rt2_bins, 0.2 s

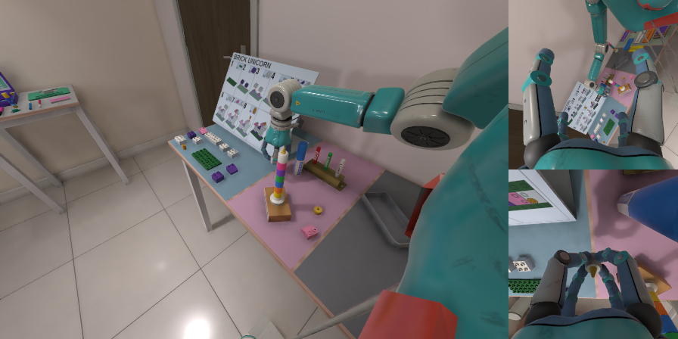R 449 -432 74, 7 -1 -100, -63 77 -6, 16, tips 0 -13 121, 13 0 121, 0 17 123, -17 0 123. L 403 46 558, -41 -87 -28, -88 46 -12, 126, tips 0 73 123, 73 0 123, 0 -73 123, -73 0 123. Base. Head -42 42. Camera 138 -56 455, 55 -50 -67, -67 -74 0

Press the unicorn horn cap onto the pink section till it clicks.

0 111 133 159 127 109 111 252 128 128 128 128 128 128 128 128 128 128 128 128 128 128 128 128 128 128 0 128 128 128 128 128 128 128 128 128 128 128 128 128 128 128 128 128
